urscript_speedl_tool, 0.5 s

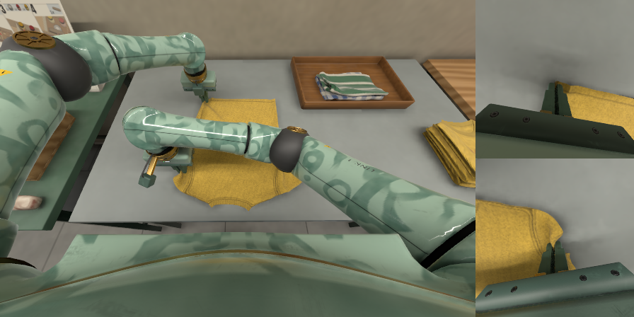R -174 455 196, 1 100 1, -100 1 0, 4. L -131 455 500, 0 98 20, 100 0 -1, 3. Base. Head 0 63. Camera 1271, 0 89 46, 100 0 0

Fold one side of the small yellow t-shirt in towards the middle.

speedl(in_tool([0.001, -0.022, -0.063, -0.09, 0.00, 0.00]), a=5) # right
rq_move(249) # right
speedl(in_tool([0.008, 0.014, -0.041, 0.09, 0.07, 0.00]), a=5) # left
rq_move(251) # left
set_base([0.000, 0.000, 0.000])
set_head([0.00, 0.00])
